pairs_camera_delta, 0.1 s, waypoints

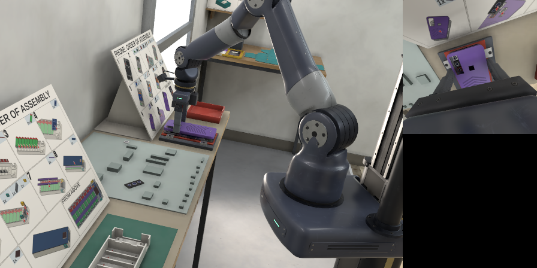R -71 -31 1465, -14 91 39, 18 -36 91, 78. Base. Camera 584, 14 -91 -39

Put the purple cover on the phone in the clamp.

position x=+0 y=+1 z=+0 grip=-5 | base forward=+0 left=-1 turn_left=+0.0
